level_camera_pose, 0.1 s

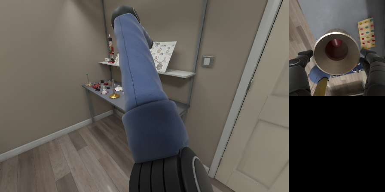R -42 270 1009, 0 100 0, 90 0 43, 143, tips 0 -84 177, 15 82 178, -15 82 178. Base. Head -72 22. Camera 1285, 0 39 92, 100 0 0
R490567502500600500590500543143t500500500i500500500m500500500 B500500500 E500500

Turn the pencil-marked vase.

R489567502500600500591500543137t500504500i500496500m500495500
